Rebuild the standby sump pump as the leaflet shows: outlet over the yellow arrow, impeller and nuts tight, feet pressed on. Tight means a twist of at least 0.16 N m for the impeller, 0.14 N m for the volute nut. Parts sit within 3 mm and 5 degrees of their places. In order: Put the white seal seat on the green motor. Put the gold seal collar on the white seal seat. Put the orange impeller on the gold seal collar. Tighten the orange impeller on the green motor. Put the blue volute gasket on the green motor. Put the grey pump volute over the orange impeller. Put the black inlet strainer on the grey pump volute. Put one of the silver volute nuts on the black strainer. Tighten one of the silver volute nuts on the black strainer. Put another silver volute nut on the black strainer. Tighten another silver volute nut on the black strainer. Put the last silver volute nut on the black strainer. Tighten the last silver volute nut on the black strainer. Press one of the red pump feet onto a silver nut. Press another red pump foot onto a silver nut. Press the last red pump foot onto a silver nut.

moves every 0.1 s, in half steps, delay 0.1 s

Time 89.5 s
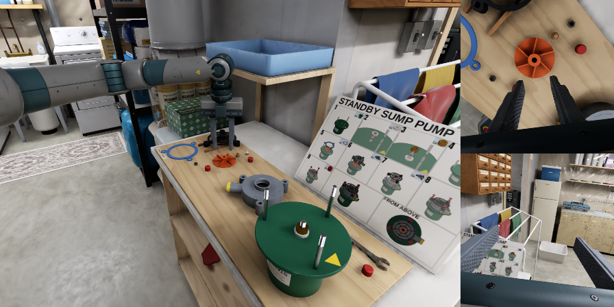C530 R562490260574507567567503426128e521543154 L493605435499600500600501497044e408543435

L500528523
hold
hold
hold
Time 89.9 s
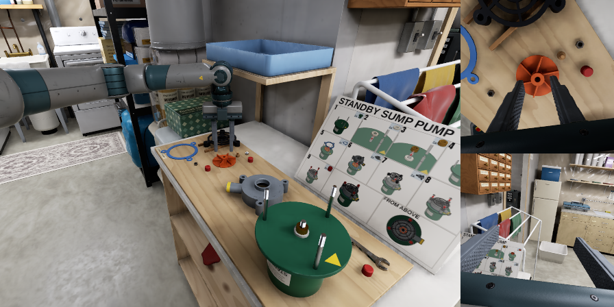C530 R562490260574507567567503426128e521543154 L493609440500600500600500500044e408545435

hold
hold
L501498498
hold
L501498496
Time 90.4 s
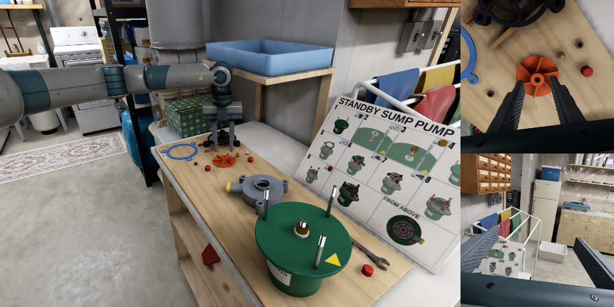C530 R562490260574507567567503426128e521543154 L494609440500600500600500500044e408545435

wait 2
L498498499
hold
L498500499
L498514501
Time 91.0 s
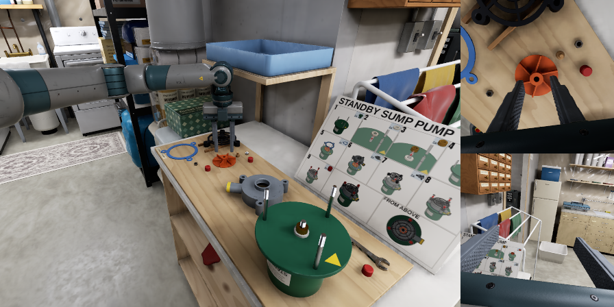C530 R562490260574507567567503426128e521543154 L494609440500600500600500500044e408545435

L496530501
L496540501
L496540501
L498526501
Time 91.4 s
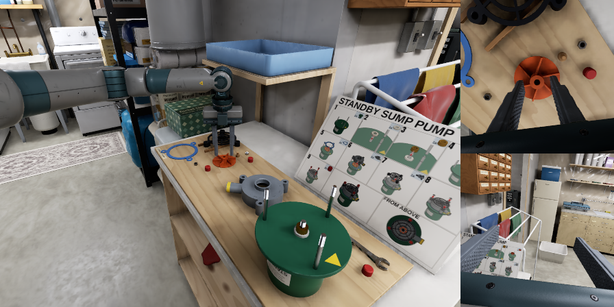C530 R562490260574507567567503426128e521543154 L493615440500600500600500500044e408547435

L498512499500502500500
hold
L499500498500500500460
L498498499500500500460
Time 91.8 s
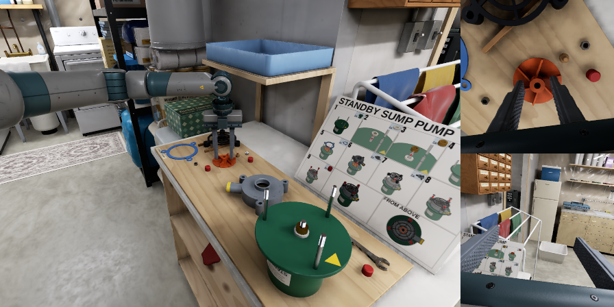C530 R562490260574507567567503426128e521543154 L493617440500600500600500499025e408548435

L498498499500500500475
hold
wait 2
L499482496
L501466488
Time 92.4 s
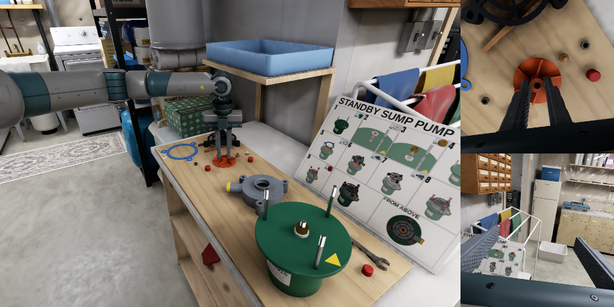C530 R562490260574507567567503426128e521543154 L493616440500600500600500499024e408548435

L509448461500498500500
L515442430e525476499
L527440402500496500500
L536442385500494500500
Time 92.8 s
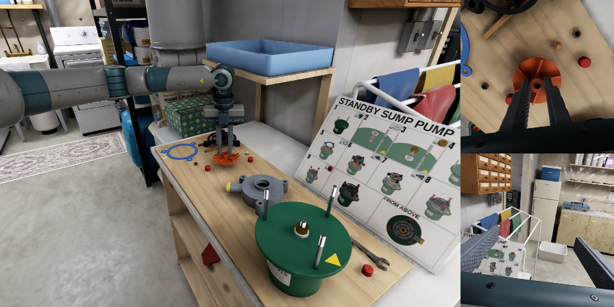C530 R562490260574507567567503426128e521543154 L496608431500600500600500500024e410544435

L546444380499494502500
L553446378499494502500
L557450379499494502500
L560450380500494500500
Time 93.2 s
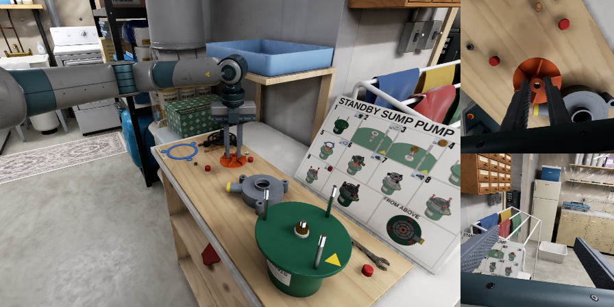C530 R562490260574507567567503426128e521543154 L504599411499600501600501504024e422542431

L564452381498494499500
L566452383498492499500
L566452383498492499500e597470448
L566452383501492498500e594450445
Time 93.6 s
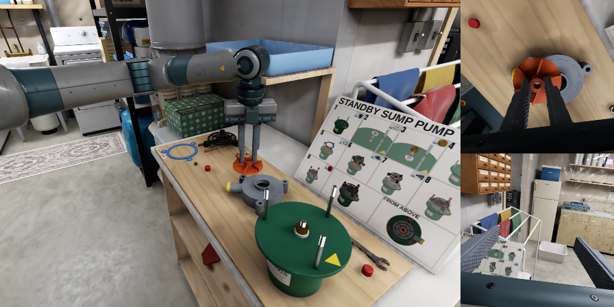C530 R562490260574507567567503426128e521543154 L515592391499600500600501508024e438539424

L562452380501494498500e593444441
L558452379501494498500
L551454375498494499500
L547454376498492499500
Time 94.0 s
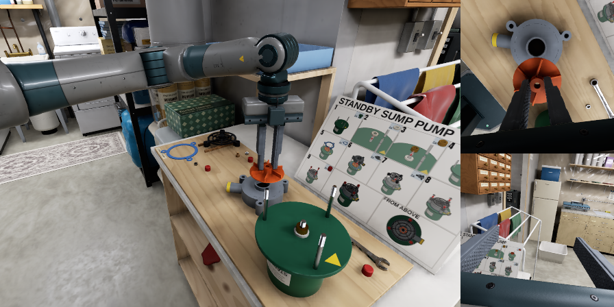C530 R562490259574507567567503426128e521543154 L525584371500600501599500512024e453530414

L540456372498492499500e580448423
L534458370e574444421
L527460366501494498500
L521466365
